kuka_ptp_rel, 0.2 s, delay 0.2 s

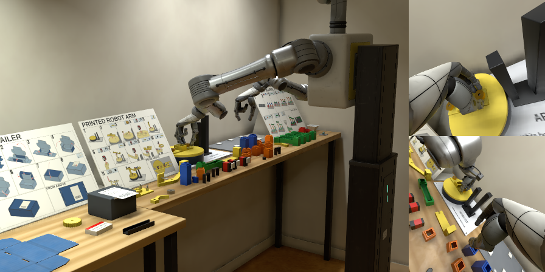R joints 39 42 -54 134 29 -86 54, 529 -86 192, 0 0 -100, 89 45 0, 20, tips 14 25 134, 17 76 135, 7 47 80, -11 43 71. L joints 61 41 -84 97 29 -71 98, 702 131 91, 0 -1 -100, -97 -22 0, 24, tips 15 -30 134, 26 -69 135, 7 -71 135, -11 -46 62. Torso joints 805. Base. Camera -758 2057 604, 57 -80 -20, -82 -58 0

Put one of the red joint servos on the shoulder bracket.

R: PTP_REL {A1 0.14, A2 0.02, A3 0.09, A4 0.14, A5 0.17, A6 -0.19, A7 0.07}
L: PTP_REL {A1 0.76, A2 2.56, A3 -2.04, A4 2.05, A5 -0.63, A6 5.68, A7 -4.57}
L: GRIP(3.8)
L: SET_thumb({thumb_x 2.0, thumb_y -13.9, thumb_z -3.7})
L: SET_index({index_x -0.2, index_y 6.0, index_z -1.2})
L: SET_middle({middle_x -0.3, middle_y 7.2, middle_z -2.1})
L: SET_ring({ring_x 0.1, ring_y 0.0, ring_z -4.5})
SET_torso({t1 -1.4})
